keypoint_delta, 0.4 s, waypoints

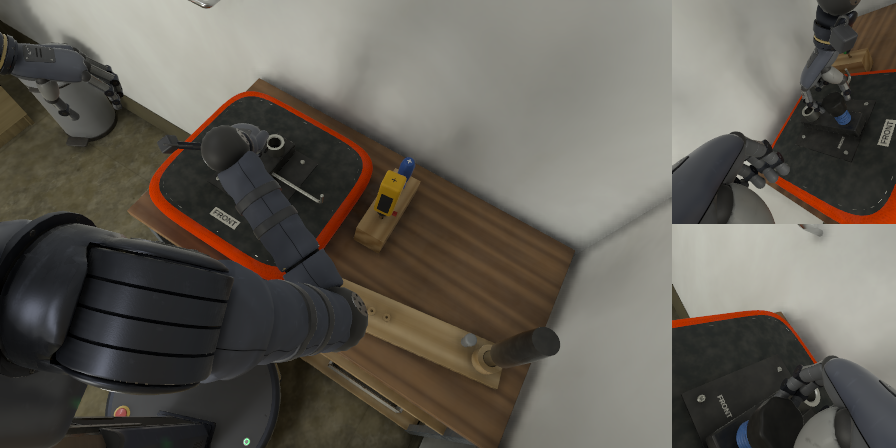R -149 730 479, 0 100 -1, 6 1 100, 46, tips 13 16 124, 23 77 125, 6 77 125, -9 41 58, -21 40 52. L -402 602 505, 9 99 4, -92 10 -37, 61, tips 15 -9 125, 21 -85 126, 4 -85 125, -12 -86 122, -27 -88 109. Base. Camera 902, 5 90 43, 100 -6 0

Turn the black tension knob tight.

R497499500461502537540500465t500501500i500501500m500501500r500501500l500500500 L499500500500500501500500501t500500500i500499500m500500500r500500500l500500500 B500500500
